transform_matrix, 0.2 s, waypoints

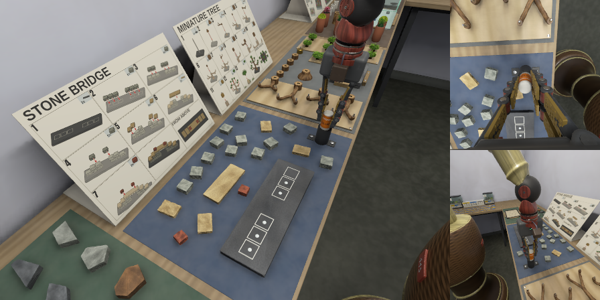R 472 -276 90, 1 0 -100, -100 0 -1, 24. Base. Camera 397 365 545, 39 -60 -70, -86 -51 -4
matrix: 0.000 -1.000 0.008 0.472 -1.000 0.000 0.000 -0.276 0.000 -0.008 -1.000 0.090; gripper: 0.024
base: 0.000 0.000 0.000

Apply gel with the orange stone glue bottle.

matrix: 0.000 -1.000 0.009 0.471 -1.000 0.000 0.000 -0.276 0.000 -0.009 -1.000 0.087; gripper: 0.021
